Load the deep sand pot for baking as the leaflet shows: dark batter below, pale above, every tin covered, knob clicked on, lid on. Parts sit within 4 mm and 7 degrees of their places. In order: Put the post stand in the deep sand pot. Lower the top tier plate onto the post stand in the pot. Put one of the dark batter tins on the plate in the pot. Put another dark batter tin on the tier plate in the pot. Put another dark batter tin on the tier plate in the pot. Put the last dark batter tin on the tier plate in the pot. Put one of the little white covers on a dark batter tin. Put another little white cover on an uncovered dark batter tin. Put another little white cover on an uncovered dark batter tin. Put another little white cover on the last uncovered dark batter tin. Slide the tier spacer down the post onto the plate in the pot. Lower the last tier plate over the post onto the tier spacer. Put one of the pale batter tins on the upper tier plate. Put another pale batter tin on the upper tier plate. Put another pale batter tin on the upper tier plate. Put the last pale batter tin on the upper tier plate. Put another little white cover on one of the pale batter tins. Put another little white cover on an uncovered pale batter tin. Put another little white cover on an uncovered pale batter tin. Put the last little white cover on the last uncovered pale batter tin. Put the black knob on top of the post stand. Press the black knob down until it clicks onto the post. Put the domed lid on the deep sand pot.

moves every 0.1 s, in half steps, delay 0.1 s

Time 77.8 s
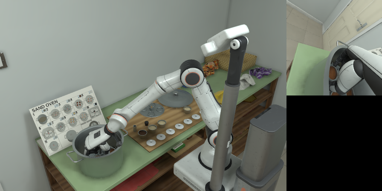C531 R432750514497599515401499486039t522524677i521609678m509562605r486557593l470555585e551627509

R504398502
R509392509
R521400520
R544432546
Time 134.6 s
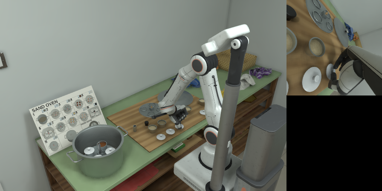C531 R555771604543590495512500599004t524547655i525584657m509562605r486558593l470555585e566625531

Ri500495500
Ri501495500
Rt500502499i500499499
Rt500504499i500499499m500500499r500500499l500501499
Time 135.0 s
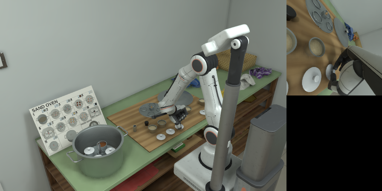C531 R555772604543590495512500599003t524547655i526581656m509562605r486558593l470555584e566625531

Rt501506498i501498498m500500495r500500496l501501496
hold
Ri501497499m500500495r500500496l501501496
Ri500497499m500500496r499500496l501501496
Rm500500496r499500496
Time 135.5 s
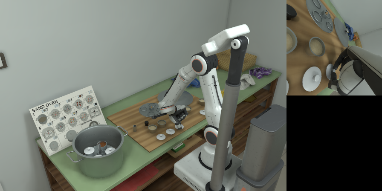C531 R555772604544590495512500599001t524548654i527581655m509562599r486558589l470557580e566625531

Rt500504499m500500496r500501496l500501497
R500496500t500503499i500498500m500500496r500501496l500501497
R500474500i500497500m500500496l500501497
R495450497500498500500t500501500i500498500m500501498r499502498l500500499
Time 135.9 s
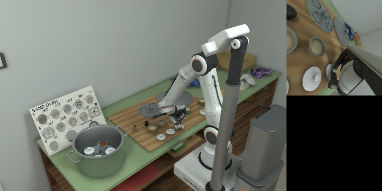C531 R555770604544590495512500599001t524549654i526581656m509562593r486558583l469558575e567625529

R472430485500496500500m500501501r500501501l500499501
R447426472500492500500m500500503l501499502
R426436461500484500500t500502499r500500502
R415452455498478499500t500504499i500497499m500500501
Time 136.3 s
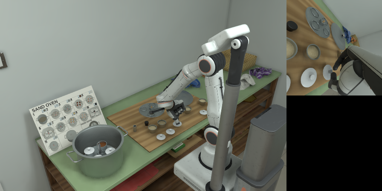C531 R545755599544590499504499600000t524550654i526579656m509562595r486559584l470557576e574621518

R408462451498474499500m500501499r500500499l500501499
R421472461497478501500t500504501i500496501m500500511r500498509l500498508
R463488480497488501500t500504501i500497501
Rt500504501i500497501
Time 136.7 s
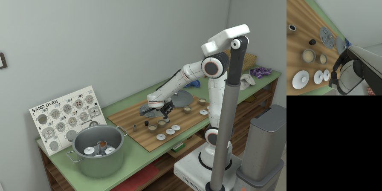C531 R530749592544590506490499599000t524554654i526576657m509561601r486557589l470556581e575621514

Rt500504500
Rt500500499i500499499
R502500501500500500500t501502498i501496498m499500499r500500499l501500499
R513508505500506500500t500500499i500499499
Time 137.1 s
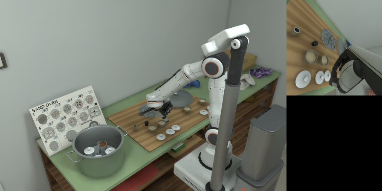C531 R530749592544590505489500599000t524556655i526575657m509562605r486557593l469555585e575621514

R532518512500512500500t500493501i499508500r499500500
R546526520500520500500t500487501i498515500m500500501r500500501l500500501
R555532525500528500500t500487501i498515500
R558536526500532500500t500492500
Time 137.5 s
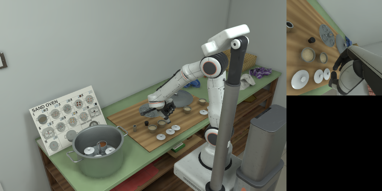C531 R537754595544590500501500600005t525547655i525585656m509562605r486557593l470555584e572622518

R558534526500530500500
R551528523502526501500
R539522516503518499500
R524512510501508498500
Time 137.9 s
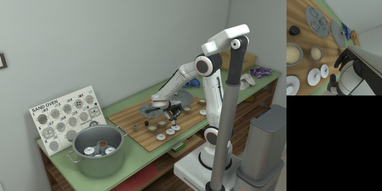C531 R548761599542590490522501598014t524542655i525591657m509562605r486557594l470555585e568624525

R510504503
hold
R501498498503500499500
R500498500
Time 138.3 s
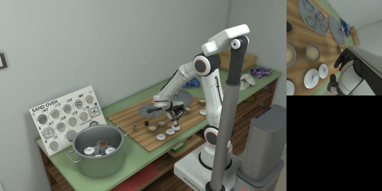C531 R550762600542590489524500597014t524542655i525591657m509562605r486557594l470555585e568624526

hold
hold
R500506500500490500500
R497516501500478500500
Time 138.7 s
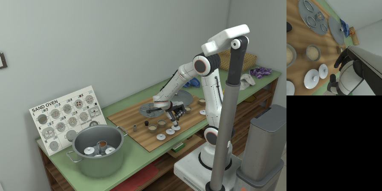C531 R550762600543590490524500597014t524542655i525591657m509562605r486557594l470555585e568624526

R496528498499480502500
R496538498499490502500
R498538499500496500500
R500528500
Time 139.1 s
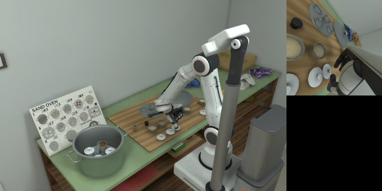C531 R549769601544590494512500599014t524542655i525591657m509562605r486557594l470555585e565625529

R501514498
R503506499
hold
Rt500503500
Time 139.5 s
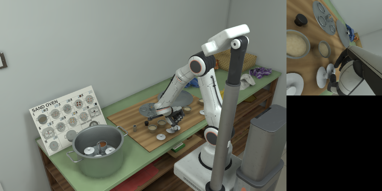C531 R549772601544590495512500599013t524542654i525591656m509562605r486557594l470555585e564626530

Rt500507500i500496500
hold
Rt501503500
Rt501501500i501496500
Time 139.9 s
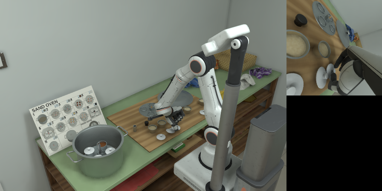C531 R549772601543590495512500599006t524548654i525589656m509562605r486557594l470555585e564626530

Rt501496501i501496501
hold
Ri500496501
Rt500498500i500496500
Ri500496501
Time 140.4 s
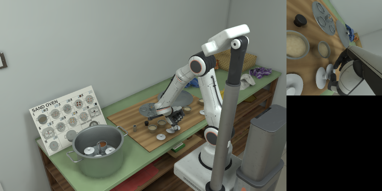C531 R549772601543590495512500599007t524544655i525584656m509562605r486557594l470555585e564626530

Ri500496501
Ri500496501
Ri500495500
hold
Ri500499500
Rt500504499i500499500m500500499r500500499l500500499
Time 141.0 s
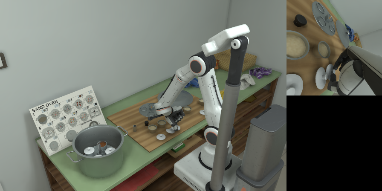C531 R549772601543590495512500599006t524544655i526580656m509562605r486557594l470555585e564626530

Rt501506498i501497499m500500496r500500496l501501496
Rm500500495
Rt501504499m500500495r500500496l501501496
Rm500500495r500500496l501501496
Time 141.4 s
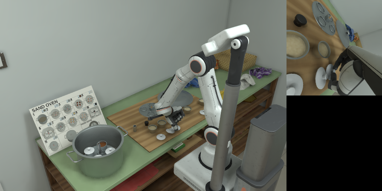C531 R549772601543590495512500599002t525547654i527580655m509562600r486557589l470556581e564626530

Rm500500496r500500496
Rt500504499i500496499m500500496r500501496l500501497
Rm500500496r500501496l500501497
R502502496m500500496r500501496l500501497
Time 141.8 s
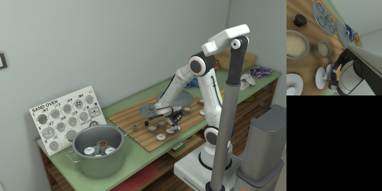C531 R549772601543590495512500599002t524548654i526580655m509562594r486558584l470558576e564626530

R502486496m500500496r499501496l500501497
R500462496
R482438491500498500500t501502499i501497499m500502498r499502498l500501499
R458426480500496500500m500502500r500502500
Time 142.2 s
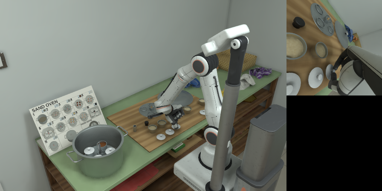C531 R548765600543590495511500599002t524548654i526579656m509562590r486559580l469559573e568624525

R435430468500488500500t501503499
R422444459498480499500t500504499i500496498
R413456454498476499500m500500499r499501499
R411462455497474501500t500505499i500495498
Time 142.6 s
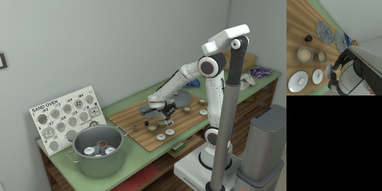C531 R532752592544590502498499600002t524548654i526579656m509564590r486560581l469559573e572621516

R412468453497472501500l500500499
R412468453497470501500i501495498
R410466452497468501500
R412466453497468501500
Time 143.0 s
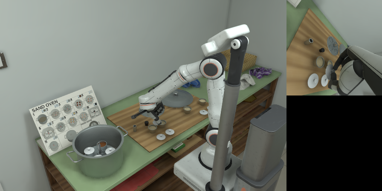C531 R512745583543589512475499597002t524548655i526579656m509564590r485561580l468559572e572621513

R412466453496468503500
R409466454496466503500
R412466453497466501500
R412468453497466501500
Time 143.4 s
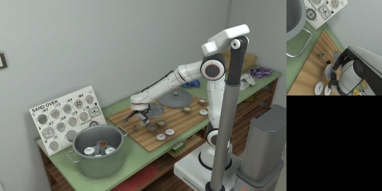C531 R492738573539589521453500588002t524548655i526579656m509564590r485561580l468559572e571621511

R410470452496466503500
R410472452498466504500
R410474452499466502500
R410478452499468502500
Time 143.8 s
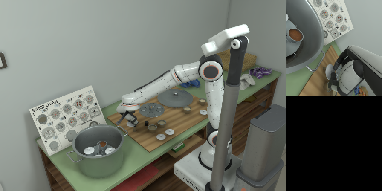C531 R472732563533589530432500573002t524548655i526579656m509564590r485561580l468559572e567622509

R407482453498468504500
R407486453498470504500
R407492453498470504500
R408498451497472501500
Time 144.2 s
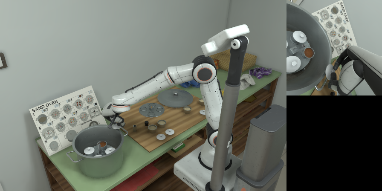C531 R449730552525590537416501554002t524548655i526579656m509564590r485561580l468559572e559624508

R413510454499476502500
R420524458498482504500
R444536473498490504500
R473540486
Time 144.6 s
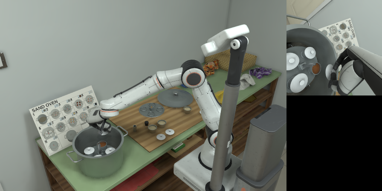C531 R435734545522590539411502546002t524548655i526579656m509564590r485561580l468559572e547629507

R493530496
hold
R502500501i501496498
R503498499499498502500t500503499i500497499m500500501l501500501
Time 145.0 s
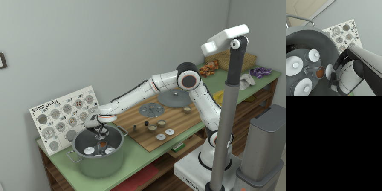C531 R434739545520590539411501545002t524548655i526579656m509564590r485561580l468559572e545630507

Rt500502499i500498499m500499503r500499503l501499503
Rm500499505r500499504l501498504
R502512505501500503500r500499504
R502530510500500504500m500500503r500499502l501499502
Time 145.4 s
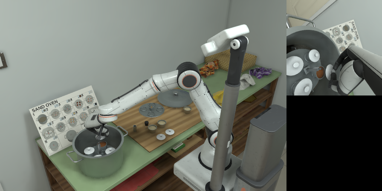C531 R433739545519590539410500545002t524548655i526579657m509562594r485560584l469557576e545630507

R503548511
R502556505
R502552501
R503536499
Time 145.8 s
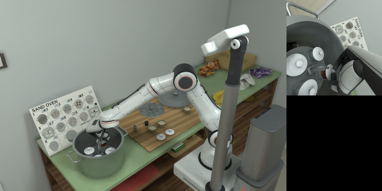C531 R433751547519590539411499545002t524548655i526580657m509562595r485559585l469557577e540633508

R500518500t501503499i501496498
R499508502m500500499r500500499l501501500
Rt500501499i500498499m500500499
Rt499500500i500501500m500500501r500500501l500499500
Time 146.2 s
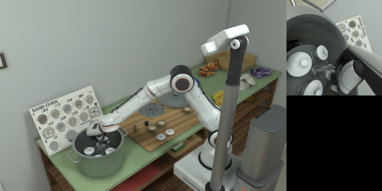C531 R433754547518590539411499545002t524547655i526579657m509562594r486559584l469558577e538634508

Rt500499500i500502500m500500501r500500501l500499500
Rt500498500i500502500
Rt500497500i499502500
Rt500496500i499504500
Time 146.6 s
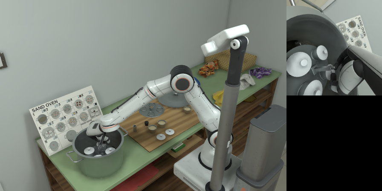C531 R433754547518590539410499545005t524545655i526582657m509562595r486559585l469557577e539634508

Rt500498500i499506500m500500503r500500503l501500502
Rt500501500m500498505l501498504
Rm500498506r500501504l501498504
Ri500501500m500499505r500500503l501499503
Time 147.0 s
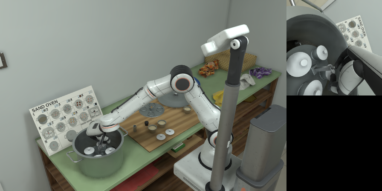C531 R433754547518590539411499545008t524544655i525587657m509561600r486559589l470555581e539634508

Rr500500503l501500503
Rm499501503
Rr500499502l500501502
Rm500501502
Rm500501501r500499501
Rr500499501
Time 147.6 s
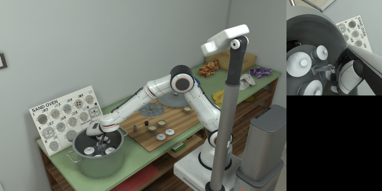C531 R433754547518590539411499545009t524545655i525588657m509562605r486558593l470555584e539634508

Rr500499501
R504498500
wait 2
R502470501
R502440501
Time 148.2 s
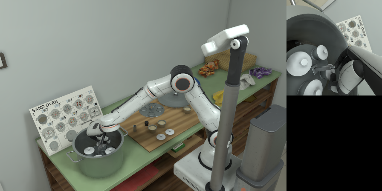C531 R433752547518590539410499544009t524545655i525588657m509562605r486557593l470555584e540633508

R503412499
R504402500
R503404499
R503424499
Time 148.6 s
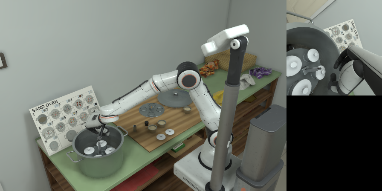C531 R433735547517591539410498544009t524545655i525588657m509562605r486557593l470555584e548628508

R503458499
R502484501
hold
hold
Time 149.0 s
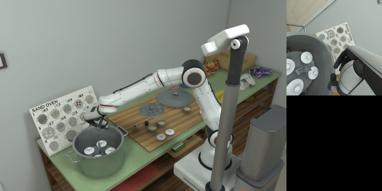C531 R433727547518591539410499544009t524545655i525588657m509562605r486557593l470555584e550628508

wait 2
Rt500499501i500502502m500500501
Rt501491510i498514513m499501516
Rt499469522i501535522m498513545
Rt501450519i507550516m498554565
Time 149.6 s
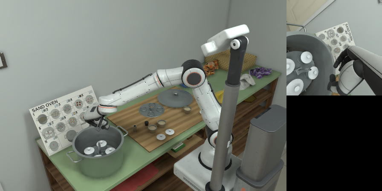C531 R433727547518590539410499545048t524523673i524617677m507568640r486557593l470555584e550628508

Rt500455509i506539505m498585551
Rt498471498i507520498m502569522
Ri504507498m503534502
Rm502509499
